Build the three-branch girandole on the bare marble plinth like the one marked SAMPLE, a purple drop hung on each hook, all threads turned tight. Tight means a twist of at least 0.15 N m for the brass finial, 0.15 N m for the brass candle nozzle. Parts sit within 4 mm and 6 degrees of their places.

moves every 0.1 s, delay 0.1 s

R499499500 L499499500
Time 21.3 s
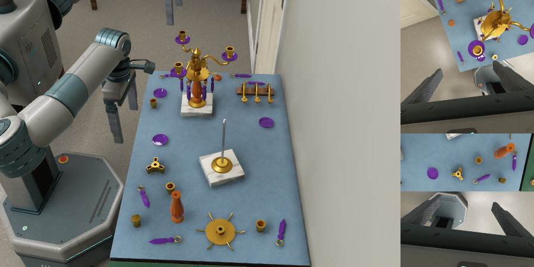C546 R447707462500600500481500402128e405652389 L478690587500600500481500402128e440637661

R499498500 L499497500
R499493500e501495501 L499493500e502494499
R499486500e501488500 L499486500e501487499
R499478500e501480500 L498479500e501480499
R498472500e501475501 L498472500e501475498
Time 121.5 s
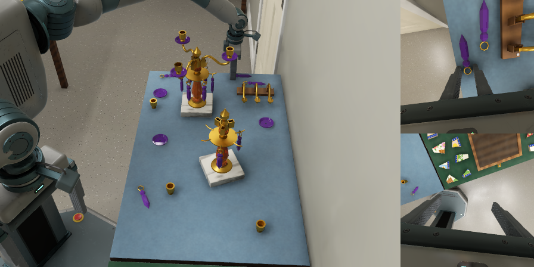C546 R434665345500600500449500414128e370610290 L536769600500600500495500400029e473650574

L498500499500500500497
L498500499500500500496
hold
L498500500500500500497
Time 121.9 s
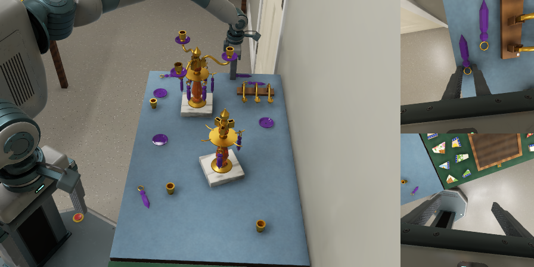C546 R434665345500600500449500414128e370610290 L536769600500600500495500400025e473650574

hold
L499500499500500500497
hold
hold
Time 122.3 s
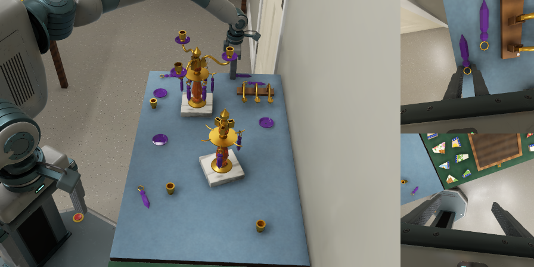C546 R434665345500600500449500414128e370610290 L536769600500600500495500400021e473650574

L499494499
L499484500
L499467500
L498449500
L499437495499497500500
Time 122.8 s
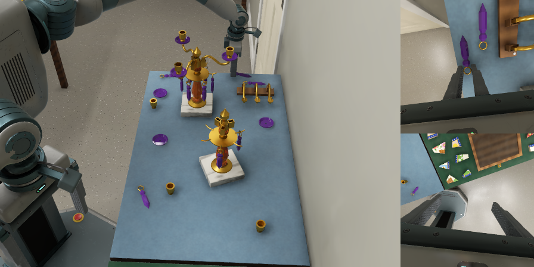C546 R434665345499600500449500414128e370610290 L536764600500600500495500400021e471648576

L503431487499493500500
L508433474500486500496
L514437460500481500509
L519445446500476500500
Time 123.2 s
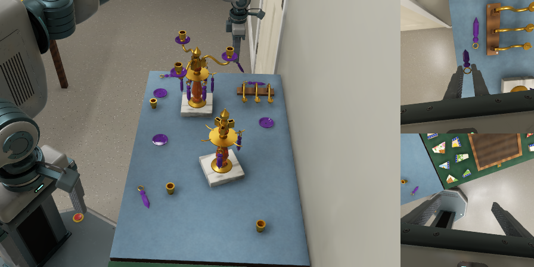C546 R434665345500600500449500414128e370610290 L537743595500600500504500400021e461640584

L523455436500474500500
L524466429500472500500
L523476424500471500500
L519484420499470500500
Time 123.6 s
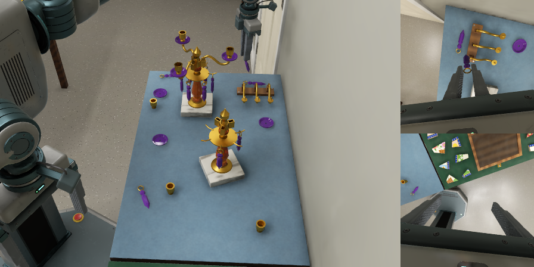C546 R434665345499600500449500414128e370610290 L545728574500600500533500406021e462639583

L512491418499469500500
L503495418499468500500
L492498418499468500500
L482500419499468500500e518499486
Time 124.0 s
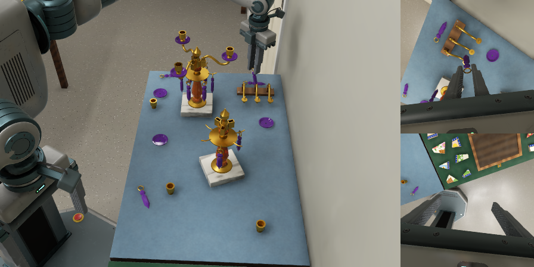C546 R434665345499600500449500414128e370610290 L549726548500600500564500423021e470639577

L473502421499469500500e516499488
L466503423499470500500e516498487
L460504426499471501500
L457503428499473501500
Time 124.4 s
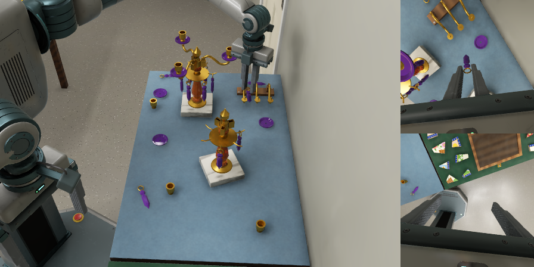C546 R434665345499600500449500414128e370610290 L540727522501600501586500449021e474639573

L455503431499475501500
L458501437499479500500
L464499446499485500500
L474497461
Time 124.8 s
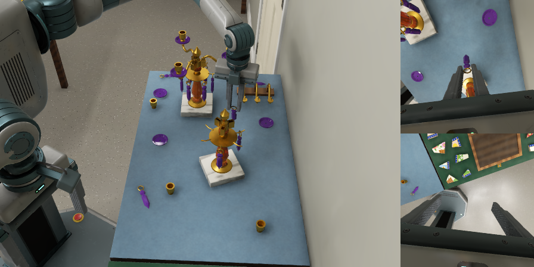C546 R434665345500600500449500414128e370610290 L527728500501600500597500474021e479639569

L485497478
hold
hold
hold
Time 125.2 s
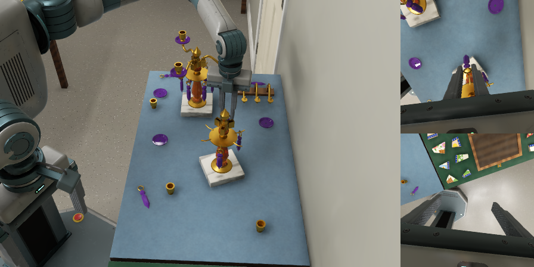C546 R434665345500600500449500414128e370610290 L522728492500600500598500479021e483640565

hold
L499500497500499500500
L499501494
L498503490
L497504488e510498489
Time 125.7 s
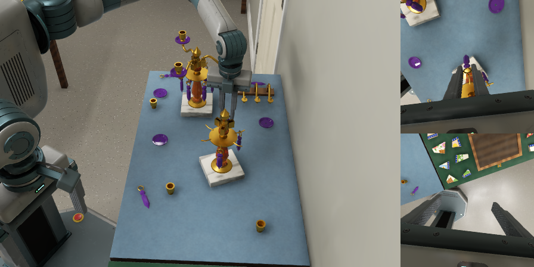C546 R434665345500600500449500414128e370610290 L522728491500600499598500480021e483640565

L497505486e511499487
L497505486
L497505489
L497504493
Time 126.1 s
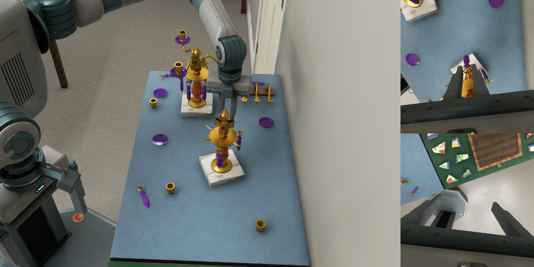C546 R434665345500600500449500414128e370610290 L521730487500600500598500480021e486640562

hold
hold
hold
hold
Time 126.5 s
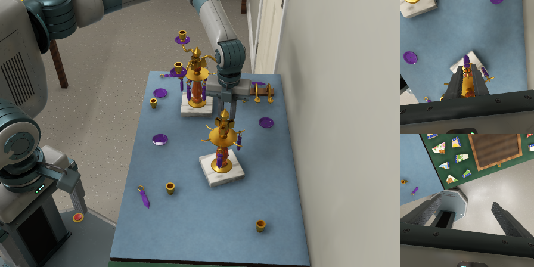C546 R434665345500600500449500414128e370610290 L521731485500600499598500480021e487640560

L499499500500500500511
hold
hold
hold
L499493500
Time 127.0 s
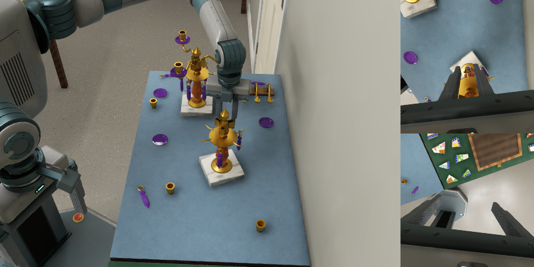C546 R434665345500600500449500414128e370610290 L521731485500600499598500480032e487640560

L499483500
L501474505500502500500
L505471513500506500500
L513473529501511500500
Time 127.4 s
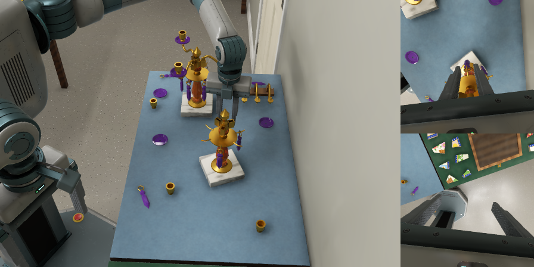C546 R434665345500600500449500414128e370610290 L521727486500600499598500479032e486639561

L522478546501517500500
L530486561500522500500
L535495570500526500500
L537504574500529500500
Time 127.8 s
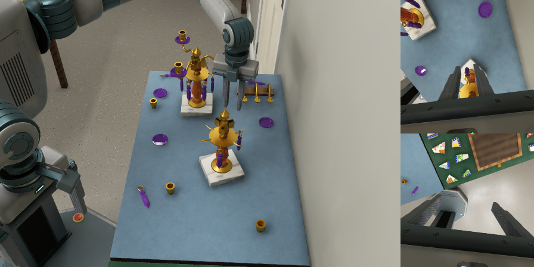C546 R434665344500600500449500414128e370610290 L527720498500600500593500463032e480638568

L537511574501531499500
L536516574501533499500
L533519574501534499500
L527521576501534499500
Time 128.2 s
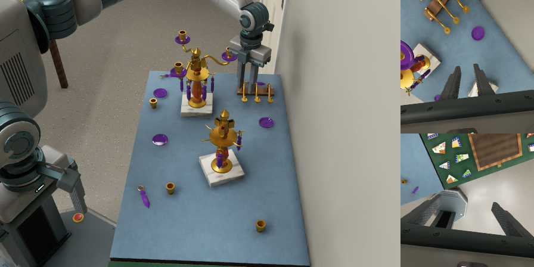C546 R434665345500600500449500414128e370610290 L540723522499600499576500435032e474638574

L518522578501534499500
L509525580500534499500
L501527579500534499500
L497531578501533499500
